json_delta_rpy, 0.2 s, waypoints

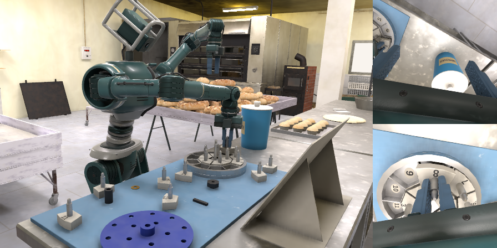R 495 -2 90, -1 0 -100, 99 11 -1, 13. L 356 217 375, 0 0 -100, 0 100 0, 110. Base. Camera 781 -1221 436, -35 91 -21, 93 37 3

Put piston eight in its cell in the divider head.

{"right": {"position": {"x": 0.0, "y": 0.0, "z": -3.0}, "grip": 0.00}, "left": {"position": {"x": -0.1, "y": 0.0, "z": 0.1}}}
